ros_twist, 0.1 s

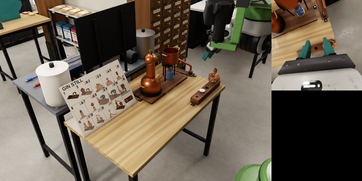R 587 -321 236, 38 -16 -91, -39 -92 0, 43. Base. Camera 278 1081 921, 43 -71 -56, -87 -50 -4

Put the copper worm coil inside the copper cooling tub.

twist: {linear: {x: -0.157, y: -0.032, z: -0.076}, angular: {x: 0.01, y: -0.02, z: -0.68}}
gripper: {position: 0.046}
cmd_vel: {linear: {x: 0.000, y: 0.000}, angular: {z: 0.00}}
